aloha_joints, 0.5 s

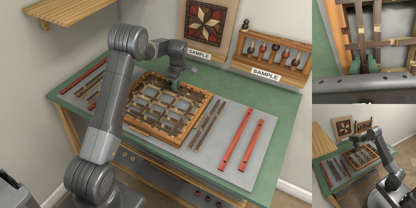R joints -9 53 60 0 67 100, 688 36 861, 0 0 -100, -100 0 0, 19. Torso joints 395. Base. Camera -165 -384 1661, 61 39 -69, 53 -85 -1
[-0.163, 0.924, 1.054, -0.005, 1.162, 1.738, 0.17, 0.395, 0.000, 0.000, 0.000]

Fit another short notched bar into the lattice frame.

[-0.147, 0.857, 1.050, -0.005, 1.234, 1.642, 0.17, 0.394, 0.000, 0.000, 0.000]
